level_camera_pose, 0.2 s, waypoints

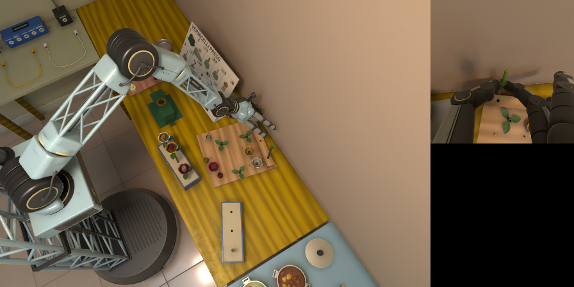R 158 1241 684, 69 69 23, 36 -5 -93, 3, tips 0 -15 175, 30 110 169, 0 11 178, -30 110 169. Base. Camera 1401, -4 92 39, 100 4 0
R539810421569569523536495407003t500500500i500500500m500500500r500500500 B500500500

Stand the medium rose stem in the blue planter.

R539805420568569523536495407000t500510496i500499501m500483492r500499501
